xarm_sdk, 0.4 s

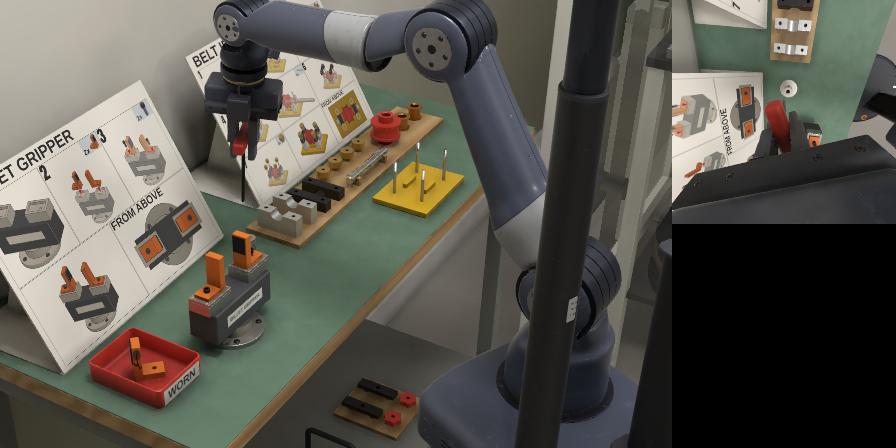R 574 205 1118, 9 0 -100, -67 -74 -6, 17. Base. Camera -770 936 1934, 70 -47 -53, -56 -83 1
arm.set_servo_cartesian([574.2, 204.6, 1118.1, -176.6, -3.9, -42.3])
arm.set_gripper_position(132)
base.move(0.0, 0.0, 0.0)

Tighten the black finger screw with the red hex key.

arm.set_servo_cartesian([493.7, 246.6, 1153.1, -179.4, -1.5, 4.0])
arm.set_gripper_position(3)
base.move(0.0, -0.1, 0.0)
